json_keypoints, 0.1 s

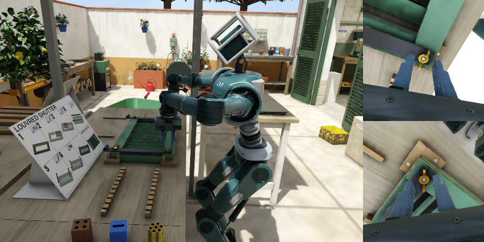R 355 -200 88, 0 0 -100, -78 62 0, 31. L 352 240 89, 0 0 -100, -99 -16 0, 31. Base. Camera 273 1274 569, 2 -94 -34, -100 -3 3
{"right": {"points": [354.7, -199.7, 207.6, 374.5, -215.7, 87.6, 335.0, -184.1, 87.5]}, "left": {"points": [352.6, 239.4, 208.7, 327.3, 235.8, 88.8, 377.3, 243.7, 88.6]}, "base": [0.0, 0.0, 0.000]}

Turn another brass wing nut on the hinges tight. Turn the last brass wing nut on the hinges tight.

{"right": {"points": [355.5, -198.7, 200.5, 371.9, -218.0, 80.6, 339.0, -179.7, 80.5]}, "left": {"points": [351.9, 240.3, 202.2, 326.4, 241.6, 82.3, 376.9, 239.9, 82.1]}, "base": [0.0, -0.1, 0.000]}
